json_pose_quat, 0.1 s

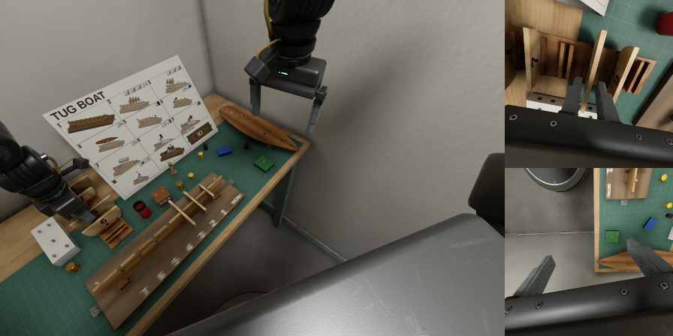R 430 -200 317, 0 -1 -100, 74 67 -1, 110. L 517 324 57, 0 0 -100, -83 -56 0, 22. Base. Camera 121 -25 598, 58 -20 -79, -33 -94 0
{"right": {"position": [0.430, -0.200, 0.317], "rotation": [0.000, -0.404, -0.915, 0.003], "gripper": 0.110}, "left": {"position": [0.517, 0.324, 0.057], "rotation": [0.001, -0.883, 0.469, -0.001], "gripper": 0.022}, "base": [0.000, 0.000, 0.000]}

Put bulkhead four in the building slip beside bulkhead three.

{"left": {"gripper": 0.000}}
